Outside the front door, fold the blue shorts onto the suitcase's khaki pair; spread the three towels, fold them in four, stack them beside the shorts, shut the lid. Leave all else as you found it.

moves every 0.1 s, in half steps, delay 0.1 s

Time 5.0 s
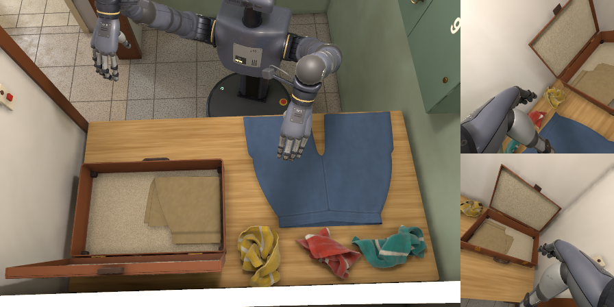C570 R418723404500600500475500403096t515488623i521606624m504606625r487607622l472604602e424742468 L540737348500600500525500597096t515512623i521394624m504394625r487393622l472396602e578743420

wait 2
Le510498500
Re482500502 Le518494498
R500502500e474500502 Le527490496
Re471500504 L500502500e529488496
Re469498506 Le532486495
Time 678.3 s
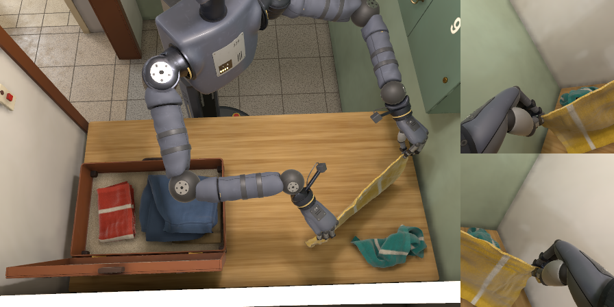C570 R576784290527593476562464430000t514545624i522553627m503550626r488547622l472549609e466753316 L647784353513592464439536570000t516458623i522450625m504455624r487453622l472451609e614745468

R483530518496500495500 L484528520495500497500
R480530518495500497500 L481530521496500495500
R479530524e479514503 L480532523
R477532528500500500500 L478530526500500500500
R474532528502500501500 L475532529501500503500
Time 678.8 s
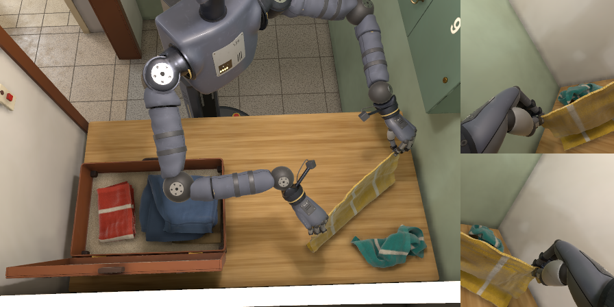C570 R571792295530591473560459431000t514545624i522553627m503550626r488547622l472549609e461759317 L643792358516591461440541569000t516458623i522450625m504455624r487453622l472451609e612750474

R473534530503500502500 L473534530
R473534530 L474534531502500501500
R473532530 L472534531503500502500
R473534530501500503500 L472534531
R474534531502500504500 L474534531502500501500
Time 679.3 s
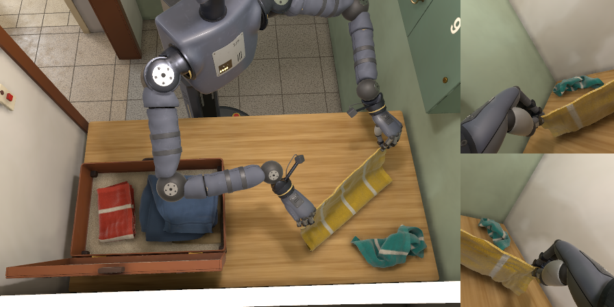C570 R564801303529592474561461431000t514545624i522553627m503550626r488547622l472549609e455764319 L636801366515591462439539569000t516458623i522450625m504455624r487453622l472451609e610753481

R474532531e482512505 L474534531
R473534530502500501500e481512507 L473534530503502502500
R473534530503500502500e480514508 L473534530
R473536530e483516510 L473534530503500502500
R474534528503500502500e484514509 L474536531503500502500
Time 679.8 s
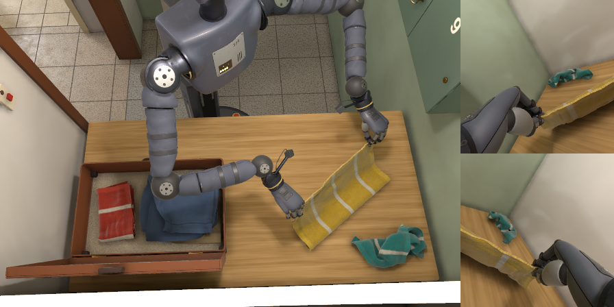C570 R557811312527593476562464430000t514545624i522553627m503550626r488547622l472549609e449768321 L628811375513592464439536570000t516458623i522450625m504455624r487453622l472451609e607756488

R474534531502500504500 L475534529503500502500
R474536531502500504500 L475534529503500502500
R475536529503500502500 L474534528503500502500
R474534528503500502500 L474536528503500502500e493502514
R474534528503500502500 L475534529503500502500e494500513
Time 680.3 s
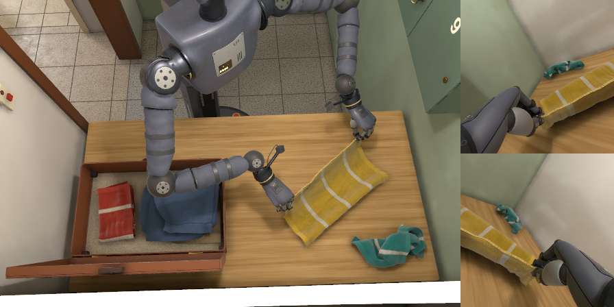C570 R550820320525594478562467429000t514545624i522553626m503550626r488547622l472549609e445773324 L621820383511593466438533571000t516458623i522450625m504455624r487453622l472451609e604758493

R475534526503500502500 L475534529503500502500
R477532528504500505500 L475532526505500503500
R478530526504502505500 L476530525
R478530526503502502500 L478530526502500504500
R479530524503500502500e491508506 L479530524504500505500
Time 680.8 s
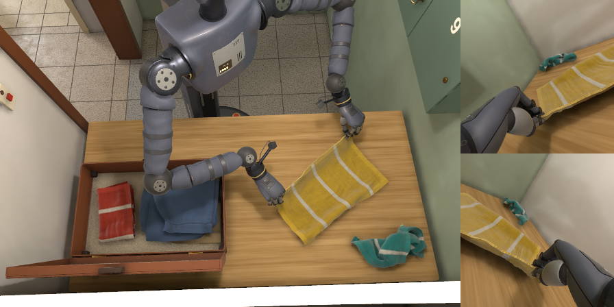C570 R543829327522596481563471428000t514545624i522553626m503550626r488547622l472549609e441776327 L615829390509595469437529572000t516458623i522450625m504455624r487453622l472451609e602759497

R479528524504500505500 L479528524505502503500
R480526523504500505500 L480528523505502503500
R481526521505500503500 L483526522505500503500
R483524518 L484524520
R485522514502500501500 L484520516502500501500
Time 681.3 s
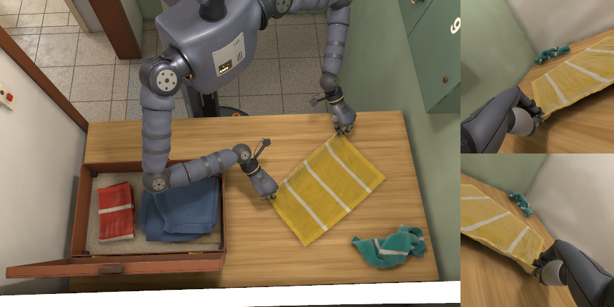C570 R537837334520597485564476427000t514545624i522553626m503550626r488547622l472549609e438779329 L609837397506596473436524573000t516458623i522450626m504455624r487453622l472451609e600760499

R488520514 L488518511
R489516512 L491518510502500501500
R489516512502500501500 L491518510
R491516510 L489516512
R493512507 L492512509
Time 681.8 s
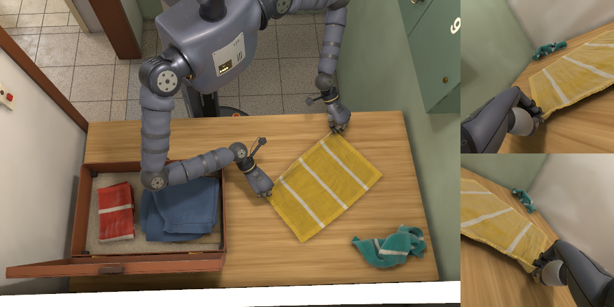C570 R534842338519597486564477427000t514545624i522553626m503550626r488547622l472549609e436781332 L606842400505596474436523573000t516458623i522450626m504455624r487453622l472451609e599762501

R496508507 L496508507502500501500
R498504503501500503500 L498504503
R499502502
hold
hold
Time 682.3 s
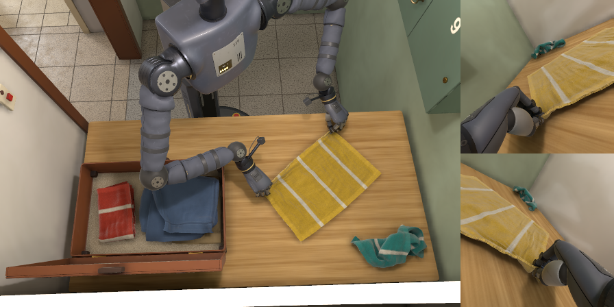C570 R533844339518597486564478427000t514545624i522553626m503550626r488547622l472549609e436782333 L605844402504597474436522573000t516458623i522450626m504455624r487453622l472451609e598763501

hold
R499500502t508541473r500501500 L499498502t505461477i495526486
R495498504t505527485i498483492m502495496r499508501l498506501 L497498505t503474486i497513494m500501498r500493501l498493501
R494498506t502497498i499505499m501513500r499519501l498516502 L494498506t500501499i500492501m500488500r498479502l498483502
R494498506t501473501i499520500m501521501r499527500l500527500 L494498506t499523501i501476500m500470501r499470501l499477501
R497498505t501469501i497523499m501519500r500521499l502522499e499496497 L496498507t500529502i502475499m500470502r500479500l502478499
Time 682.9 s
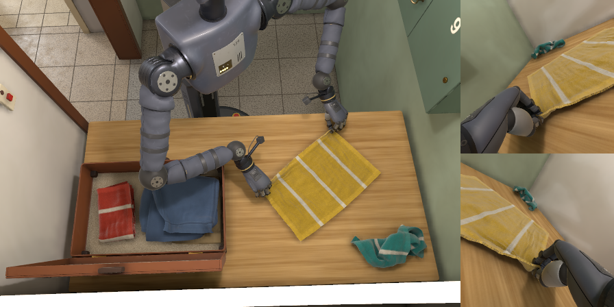C570 R532844340518597486564478427000t514545623i523557626m504557626r487559623l470559611e435782333 L604844403504597474436522573000t515458623i520444627m504450623r486440624l470440611e598762502

R497498505t501471501i498520498m501518499r501512499e499496497 L497498505t500526501i500478497m501476501r502492498
R497498505t500489500i499508499m500508499r501505499l501506499e498498499 L495498504t500510500i499487497m501484499r502497498l502492498
R494498506t500499500i500501500e496500499 L494498506t500501500i500493498
R494498506e496500499 L496498507
R496498507 L497498505i500501500m500498500
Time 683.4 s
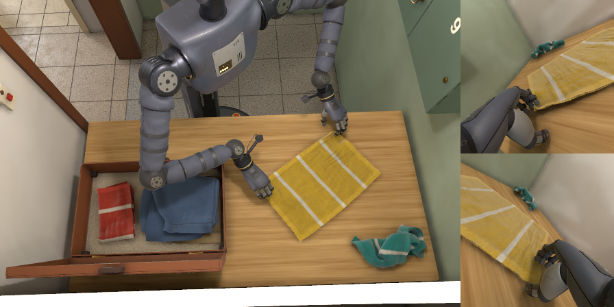C570 R531843341518597486564478427046t515516624i521577625m504577625r487576621l472579609e435781332 L602843404504597475436522573052t515484624i521416623m505417624r488424621l473421609e598762503

Li499503501m500500501
Li499505501m499502501
L500500500i499506501m499503501
Li499506501m500504501
Li500505501m500504501
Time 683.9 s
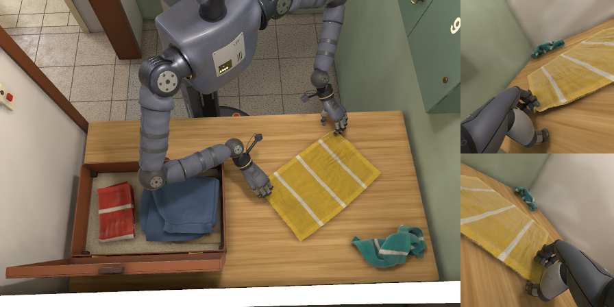C570 R530843342518597486564478427044t515517624i521576626m504577625r487577621l472579609e435781333 L602843405504597475436522573048t515483625i521421625m504419625r488424621l473421609e598761503

R500494500 L499494502m500503501
R499488502 L499488502m500502500
R497480501502500501500 L499480502501500503500i500501500m500502500
R497472501503500502500 L497472501502500504500
R502472497505500503500 L503472495505500503500
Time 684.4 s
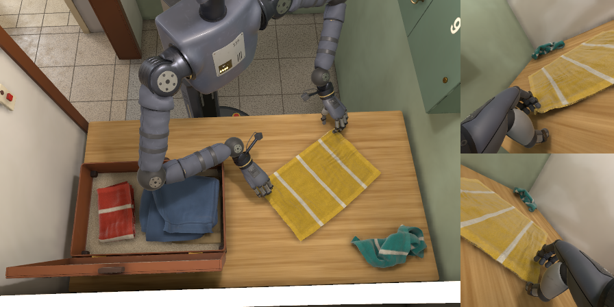C570 R530840342517598487565479427044t515517624i521576626m504577625r487577621l472579609e434781332 L602840405503597475435521573044t515483625i521425625m504424626r488424621l473421609e598760504

R509476490505500503500 L512476486506500502500
R521480476504502505500 L525482471509502501500e518492473
R529486464504504508500 L534486460510502500500e520498463
R535492456504504508500 L542490451510502500500i500499500
R537494455504502508500e537486481 L544492450512502501500m501500500
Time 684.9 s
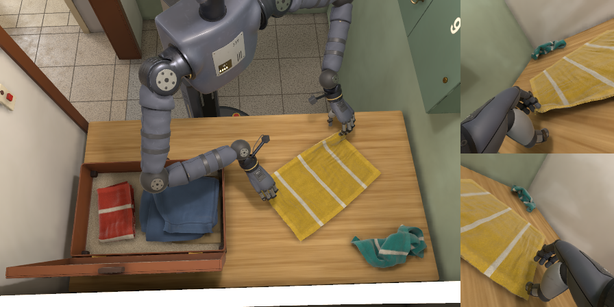C570 R535835336512599491564485425044t515517624i521576626m504577625r487577621l472579609e438778329 L608835399502598482436515575043t515483625i521425625m504424626r488424621l473421609e602757499

R537492455504502508500e538484482 L543492447512502501500
R537492455504504508500e538486487 L543492447510502500500i500499500m500499500
R537492455506504506500e538488490 L545492448511502498500
R539492454506502506500e538486490 L544492450511500498500
R531494461503502507500 L536494457510500500500
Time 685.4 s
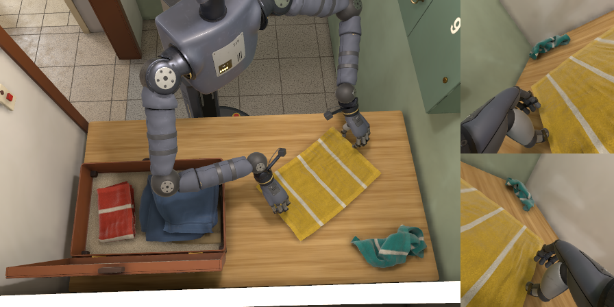C570 R545833324505600495563493422044t515517624i521576626m504577625r487577621l472579609e448774325 L620833385502600493437507578044t515483625i521424625m504424626r488424621l473421609e607759485

R523496470502502504500 L527496467507502500500
R513498485 L517496482
R504496493500500500500 L506496494
hold
hold
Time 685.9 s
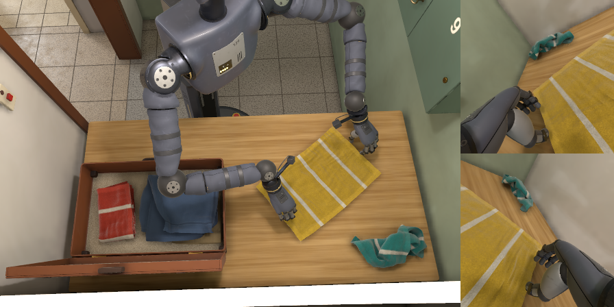C570 R549832319502600497562496422044t515517624i521576626m504577625r487577621l472579609e454772324 L625832379502600497438504578044t515483625i521424625m504423626r488424621l473421609e608759477

R499508502 L500508500
R499516502502500501500 L501516498
R499526502502502501500 L501524498
R500532500502502501500 L501530498
R499534502 L501532498502502501500
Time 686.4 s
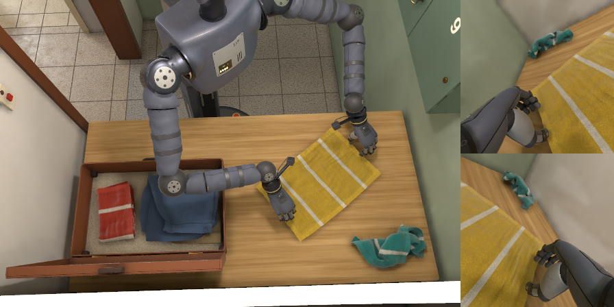C570 R549836319502600498562497421044t515517624i521576626m504577625r487577621l472579609e454774325 L625836379502600497438504578044t515483625i521424625m504423626r488424621l473421609e608761476

R500532500501502503500 L503530499
R500526500 L501526498
R500522500 L500524500
R497520501 L500520500
R499516502 L498516499
